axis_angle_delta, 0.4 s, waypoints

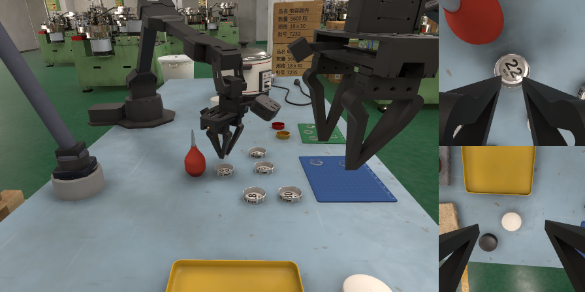R 416 -316 219, -6 -1 -100, 0 100 -1, 66. L 320 33 53, -5 2 -100, 55 83 -1, 21. Camera 289 -582 340, 3 91 -40, 100 -5 -4

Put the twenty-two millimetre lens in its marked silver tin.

right position: 0.0 0.0 0.0; rotation: -0.97 -0.14 0.18 0.1
left position: 0.0 -0.1 -0.7; rotation: 0.20 0.26 -0.94 1.2; gripper: 1.1
